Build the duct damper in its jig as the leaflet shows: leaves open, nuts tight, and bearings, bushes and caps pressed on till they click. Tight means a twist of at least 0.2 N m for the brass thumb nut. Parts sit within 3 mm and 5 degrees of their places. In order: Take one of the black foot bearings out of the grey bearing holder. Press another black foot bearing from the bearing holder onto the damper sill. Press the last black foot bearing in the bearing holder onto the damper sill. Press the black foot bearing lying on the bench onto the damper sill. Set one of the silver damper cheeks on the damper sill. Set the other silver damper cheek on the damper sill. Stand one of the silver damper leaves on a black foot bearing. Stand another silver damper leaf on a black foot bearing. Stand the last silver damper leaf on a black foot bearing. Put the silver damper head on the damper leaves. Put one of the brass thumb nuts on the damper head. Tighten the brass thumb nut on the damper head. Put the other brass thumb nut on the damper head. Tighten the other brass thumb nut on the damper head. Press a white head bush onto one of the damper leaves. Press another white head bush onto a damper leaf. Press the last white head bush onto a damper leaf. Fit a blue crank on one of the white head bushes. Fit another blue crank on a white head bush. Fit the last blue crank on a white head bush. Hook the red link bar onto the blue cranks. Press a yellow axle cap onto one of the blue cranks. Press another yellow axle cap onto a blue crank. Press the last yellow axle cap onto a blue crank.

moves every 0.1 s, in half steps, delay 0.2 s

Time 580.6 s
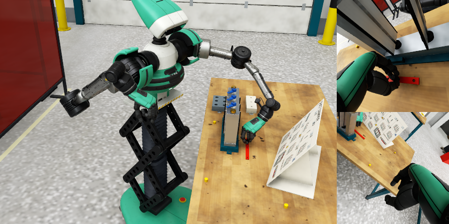C529 R476665530500600500600500494014t515526624i515567625m506544574r490540566l479539559e398669567 L596747618500600500593500536008t515466624i524443626m506443625r490458556l478459551e590664692

Lr499499499
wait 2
L500492500
L500482500
L500468500500498500500
L500456500500492500500e504472519
L498440501498482501500e506462535
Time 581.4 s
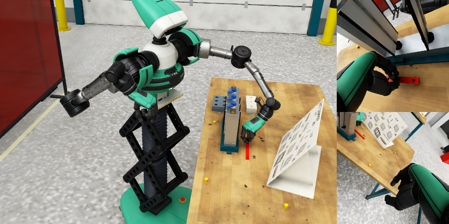C529 R476665530500600500600500494014t515526624i515567625m506544574r490540566l479539559e398669567 L596745618500600500593500536008t515466624i524443626m506443625r490458556l478459551e591662693

L500428500498472501500e506458545
L501422502500458500500e505454556
L500418500500446500500
L500418500501440502500
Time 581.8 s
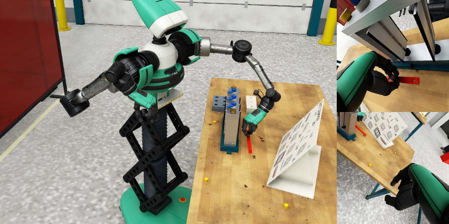C529 R476665530500600500600500494014t515526624i515567625m506544574r490540566l479539559e398669567 L596729618500600499584500555008t515466624i524443626m506443625r490458556l478459551e592653702

L500420500501438502500
Re500502500 L501418502500438500500e489450558
L500418500500438500500e484446552
L500418500500436500500e481444544
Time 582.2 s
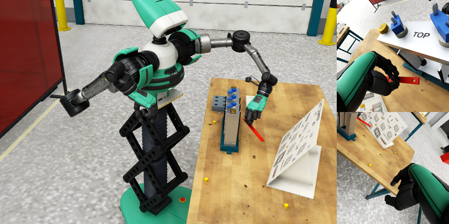C529 R476665530500600500600500494014t515526624i515567625m506544574r490540566l479539559e398669567 L596714618500600500556500583008t515466624i524443626m506443625r490458556l478459551e590644716

L500418500500436500500
L500418500500438500500e480454530
L497420500501438502500e484468522
L498424497501436502500e484462512
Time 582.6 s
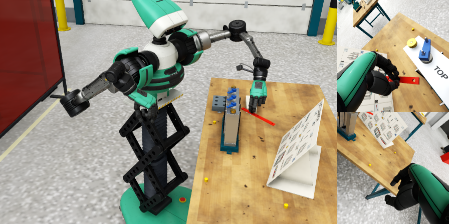C529 R476665530500600500600500494014t515526624i515567625m506544574r490540566l479539559e398669567 L596697618501600499513501599008t515466624i524443626m506443625r490458556l478459551e586633724

L496428491502436499500
L487442480502438499500
L476458468502438499500
L465476454500436500500e482434426
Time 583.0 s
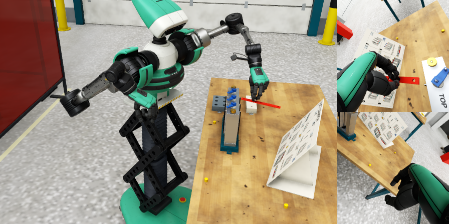C529 R476665530500600500600500494014t515526624i515567625m506544574r490540566l479539559e398669567 L594680616500600500462500593008t515466624i524443626m506443625r490458556l478459551e583623724

L459488443500436500500e477432402
L455496436500436500500e472440386
L452496433500436500500e465450376
L451500434502438499500e457462372
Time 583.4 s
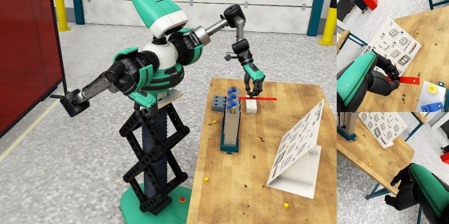C529 R476665530500600500600500494014t515526624i515567625m506544574r490540566l479539559e398669567 L587677607500600500429500570008t515466624i524443626m506443625r490458556l478459551e578610705

L451498439500440497500e451476379
L459498448499448498500e453490398
L468500457500458500500e468508421
L478500471500472500500e486518445
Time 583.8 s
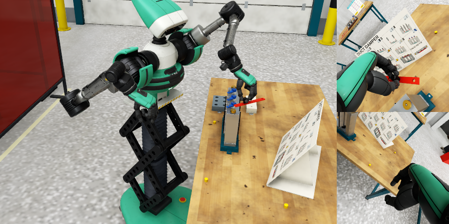C529 R476665529500600500600500494014t515526624i515567625m506544574r490540566l479539559e398669567 L577676593501600500405501532008t515466624i524443626m506443625r490458556l478459551e569604680

L488498484500484500500e496516468
L495498494500492500500
hold
hold
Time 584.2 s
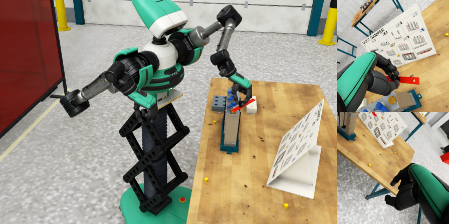C529 R476665529500600500600500494014t515526624i515567625m506544574r490540566l479539559e398669567 L573676587500600500401500514008t515466624i524443626m506443625r490458556l478459551e567607672

hold
B499499503
B496495514
B491490528
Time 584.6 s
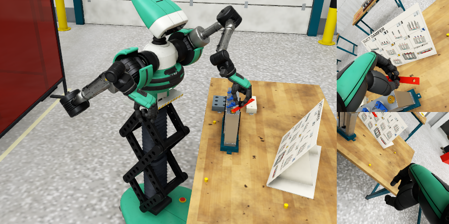C529 R476665529500600500600500494014t515526624i515567625m506544574r490540566l479539559e398669567 L573677588500600500401500513008t515466624i524443626m506443625r490458556l478459551e567607672

B487485543
B484481555
B481478564
B479476570
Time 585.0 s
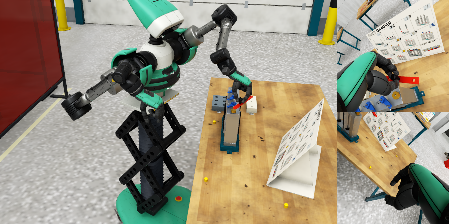C529 R486665528500600500600500508014t515526624i515567625m506544574r490540566l479539559e403669556 L574676600500600500400500499008t515466624i524443626m506443625r490458556l478459551e557607680

B478474573
B479474572
B480476567
B482480559
